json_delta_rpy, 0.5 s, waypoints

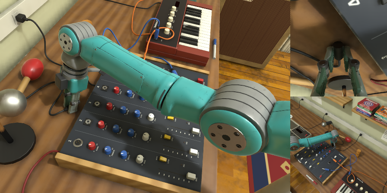R 1064 -256 18, 15 21 -97, -81 58 0, 18. Camera 808 95 576, 6 -64 -77, -97 -23 12

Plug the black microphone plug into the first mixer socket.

{"arm": {"position": {"x": -13.5, "y": -4.7, "z": 54.3}, "rotation": {"roll": -0.1, "pitch": -0.2, "yaw": 6.4}, "grip": 0.00}}
